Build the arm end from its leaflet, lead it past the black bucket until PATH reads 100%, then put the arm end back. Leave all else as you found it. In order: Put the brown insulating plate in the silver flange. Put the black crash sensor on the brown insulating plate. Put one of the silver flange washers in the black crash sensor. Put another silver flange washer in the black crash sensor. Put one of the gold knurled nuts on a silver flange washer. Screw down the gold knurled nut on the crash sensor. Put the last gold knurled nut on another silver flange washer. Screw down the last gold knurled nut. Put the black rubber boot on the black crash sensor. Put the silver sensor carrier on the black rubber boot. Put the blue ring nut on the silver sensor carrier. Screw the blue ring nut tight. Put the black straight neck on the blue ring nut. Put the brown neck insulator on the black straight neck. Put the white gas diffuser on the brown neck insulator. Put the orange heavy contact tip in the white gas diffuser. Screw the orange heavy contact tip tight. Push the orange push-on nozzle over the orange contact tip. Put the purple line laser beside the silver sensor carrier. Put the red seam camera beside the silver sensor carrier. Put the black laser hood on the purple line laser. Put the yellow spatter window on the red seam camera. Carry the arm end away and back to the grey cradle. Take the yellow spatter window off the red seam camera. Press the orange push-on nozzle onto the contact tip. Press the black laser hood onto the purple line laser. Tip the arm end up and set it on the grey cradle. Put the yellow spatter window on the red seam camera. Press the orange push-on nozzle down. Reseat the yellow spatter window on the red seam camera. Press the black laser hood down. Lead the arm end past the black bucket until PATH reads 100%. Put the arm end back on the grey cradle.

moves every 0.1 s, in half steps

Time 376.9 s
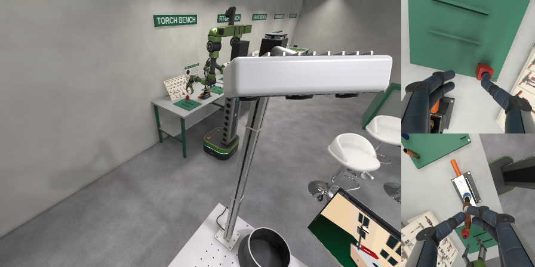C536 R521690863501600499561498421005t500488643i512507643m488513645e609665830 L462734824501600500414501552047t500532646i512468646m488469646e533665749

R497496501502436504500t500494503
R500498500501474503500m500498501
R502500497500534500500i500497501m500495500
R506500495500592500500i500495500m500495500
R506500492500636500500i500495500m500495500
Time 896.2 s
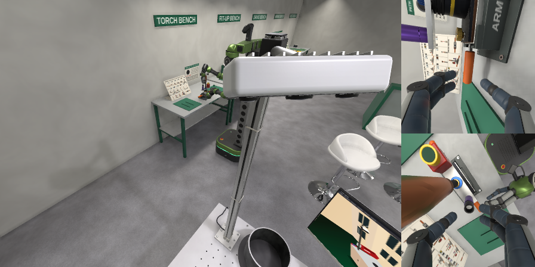C536 R510705851500600500535500407040t500471645i512528647m488528646e597678827 L509748827427533560526594479043t500531645i512470647m488470646e593699726

R501546498
R501560498
R501554498499502502500
R503536499
R503520499
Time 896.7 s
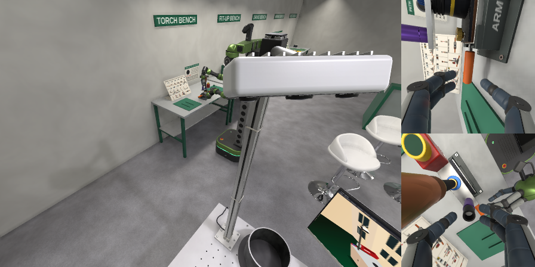C536 R509714851500600500535500406040t500471645i512528647m488528646e599680826 L509748827427534560526594479043t500531645i512470647m488470646e593699726

hold
Rt500504500i500496500m500497500
Rt500512500i500488500m500489500
Rt500512500i500488500m500489500
Rt500512500i500488500m500489500
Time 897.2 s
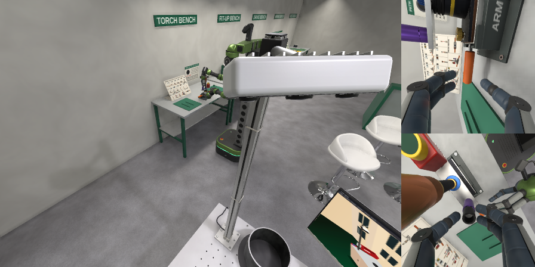C536 R509715851500600499535500406023t500480646i512519647m488520646e599680826 L509748827427533560526594479043t500531645i512470647m488470646e593699726

Rt500501500i500499500m500499500
Rt500509496i500493497m500494498
Rt500521490i500484493m500486494
Rt500531482i500475488m500477489
Rt500527485i500478490m500481491
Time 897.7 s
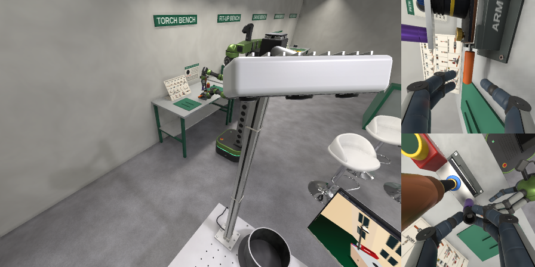C536 R509716851500600499535500406011t500486644i512515646m488514645e599680826 L509748827427534560526594479043t500531645i512470647m488470646e593699726

Rt500527484i500476489m500480491
Rt500528484i500475488m500480491
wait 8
Rt500515493i500487495m500489496
Rt500499500i500499500m500499500
Rt500499500i500501500m500501500
